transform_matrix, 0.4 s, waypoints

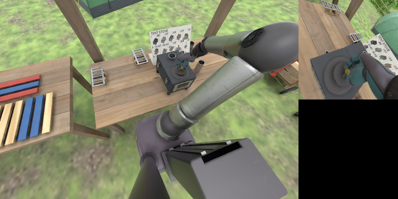R 426 -265 239, -12 -8 -99, 85 50 -14, 12, tips 15 32 124, 24 60 125, 5 59 125, -10 43 56, -22 42 51. Base. Camera 0 132 802, 41 -14 -90, -32 -95 0
matrix: -0.511 0.852 -0.119 0.426 0.860 0.504 -0.080 -0.265 -0.008 -0.143 -0.990 0.239; gripper: 0.012; thumb: 0.015 0.032 0.124; index: 0.024 0.060 0.125; middle: 0.005 0.059 0.125; ring: -0.010 0.043 0.056; little: -0.022 0.042 0.051
base: 0.000 0.000 0.000

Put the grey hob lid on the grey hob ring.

matrix: -0.510 0.859 -0.048 0.426 0.860 0.509 -0.042 -0.264 -0.012 -0.063 -0.998 0.231; gripper: 0.000; thumb: 0.015 0.057 0.114; index: 0.021 0.047 0.120; middle: 0.005 0.045 0.119; ring: -0.010 0.043 0.055
